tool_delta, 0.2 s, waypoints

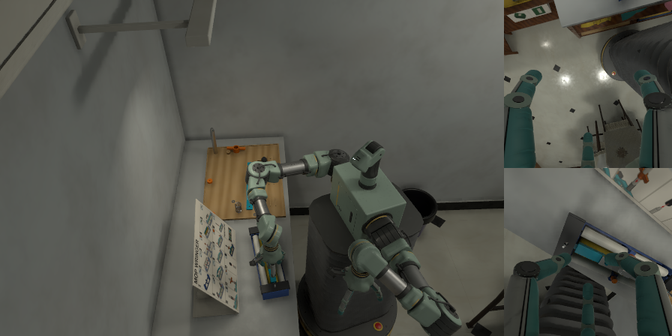R -4 1487 902, -1 100 0, -11 0 99, 58, tips 0 -37 147, 32 18 146, -32 18 146. L 273 1295 672, 0 100 0, -30 0 95, 142, tips 0 82 147, 71 -41 147, -71 -41 147. Base. Camera 1624, -4 71 71, 100 6 0

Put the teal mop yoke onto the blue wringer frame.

R516623460500500509494t500502499i497498500m503498500 L500501499500500500500 B500500500
